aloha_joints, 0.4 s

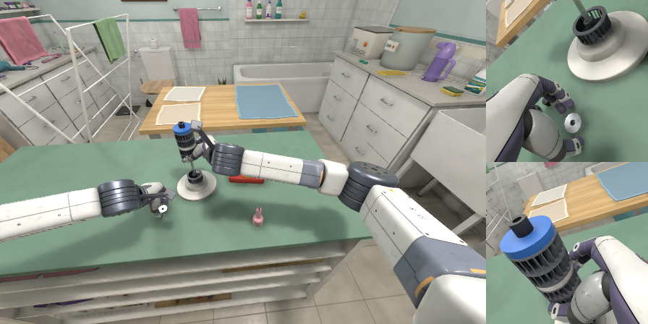R joints 70 18 -79 99 19 -60 129, 619 122 994, 27 77 -57, 94 -33 0, 49, tips 16 13 125, 24 76 125, 6 77 125, -10 43 56, -22 42 51. L joints 80 61 -102 121 37 -63 78, 513 233 854, 0 0 -100, -100 -2 0, 42, tips 15 -18 124, 24 -75 126, 6 -75 126, -10 -40 66, -21 -39 60. Torso joints 669. Base. Camera 133 -7 1387, 73 -7 -68, -9 -100 0
[1.405, 1.057, -1.780, 2.115, 0.654, -1.097, 1.361, 0.44, 0.015, -0.018, 0.124, 0.024, -0.075, 0.126, 0.006, -0.075, 0.126, -0.010, -0.040, 0.066, -0.021, -0.039, 0.060, 1.219, 0.308, -1.377, 1.726, 0.338, -1.039, 2.253, 0.51, 0.016, 0.013, 0.125, 0.024, 0.076, 0.125, 0.006, 0.077, 0.125, -0.010, 0.043, 0.056, -0.022, 0.042, 0.051, 0.669, 0.000, 0.000, 0.000]

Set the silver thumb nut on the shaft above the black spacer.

[1.386, 1.051, -1.786, 2.103, 0.630, -1.084, 1.372, 0.44, 0.015, -0.018, 0.125, 0.023, -0.075, 0.126, 0.006, -0.075, 0.126, -0.010, -0.040, 0.066, -0.021, -0.040, 0.060, 1.160, 0.307, -1.417, 1.692, 0.253, -0.983, 2.295, 0.35, 0.017, 0.037, 0.121, 0.023, 0.066, 0.123, 0.006, 0.066, 0.122, -0.011, 0.043, 0.056, -0.021, 0.041, 0.051, 0.670, 0.000, 0.000, 0.000]
